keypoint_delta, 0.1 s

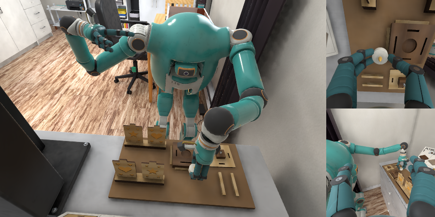R -148 236 630, 93 7 -37, -37 -2 -93, 126, tips 0 -75 146, 12 74 147, -12 74 147. L 133 531 282, -8 100 -1, 6 1 100, 29, tips 0 24 145, 12 -22 146, -12 -23 146. Camera 600, 3 68 74, 100 -4 0

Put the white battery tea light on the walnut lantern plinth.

R500500500 L490497542500500487501500516t500492497i500507499m500507499
